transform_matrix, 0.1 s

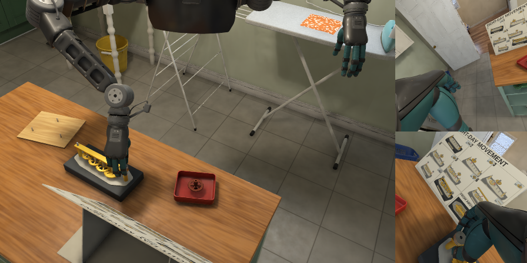R 600 -182 101, -1 0 -100, 100 -4 -1, 31, tips 15 24 124, 24 69 126, 6 69 125, -10 41 66. L 381 467 377, 0 0 -100, -100 0 0, 96, tips 15 12 123, 21 -106 124, 4 -106 125, -13 -107 122. Base. Camera 1291 45 906, -73 0 -68, -3 100 3
right matrix: 0.042 0.999 -0.006 0.600 0.999 -0.042 -0.004 -0.182 -0.004 -0.006 -1.000 0.101; gripper: 0.031; thumb: 0.015 0.024 0.124; index: 0.024 0.069 0.126; middle: 0.006 0.069 0.125; ring: -0.010 0.041 0.066
left matrix: 0.000 -1.000 0.001 0.381 -1.000 0.000 -0.001 0.467 0.001 -0.001 -1.000 0.377; gripper: 0.096; thumb: 0.015 0.012 0.123; index: 0.021 -0.106 0.124; middle: 0.004 -0.106 0.125; ring: -0.013 -0.107 0.122
base: 0.000 0.000 0.000

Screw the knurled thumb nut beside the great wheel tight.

right matrix: -0.360 0.933 -0.007 0.601 0.933 0.360 0.002 -0.182 0.005 -0.006 -1.000 0.102; gripper: 0.021; thumb: 0.015 0.028 0.124; index: 0.024 0.063 0.126; middle: 0.006 0.064 0.125
left matrix: 0.000 -1.000 0.000 0.381 -1.000 0.000 0.001 0.467 -0.001 0.000 -1.000 0.377
